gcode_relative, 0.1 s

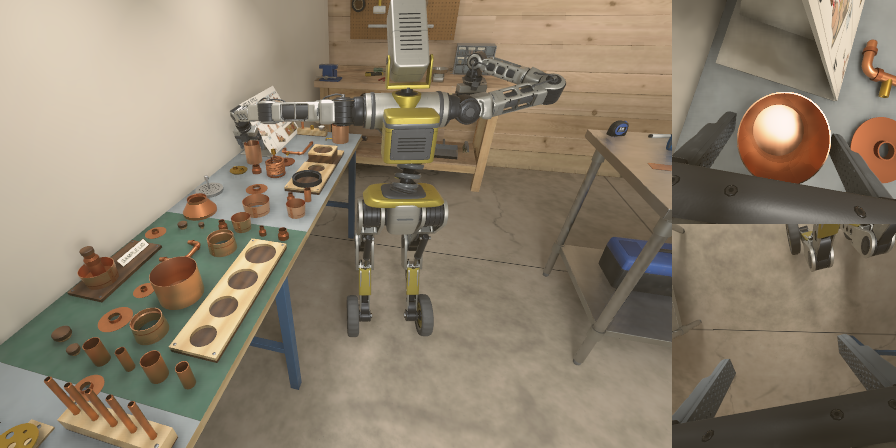R 262 -308 277, 0 0 -100, 0 100 0, 110. L 431 676 83, 41 -7 -91, -17 -98 0, 98. Base. Camera -1192 244 720, 82 1 -57, 0 -100 -2

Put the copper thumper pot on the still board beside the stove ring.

T2 G91 G1 X0.0 Y0.1 Z-0.4 A0.0 B0.0 C0.0 S64.1
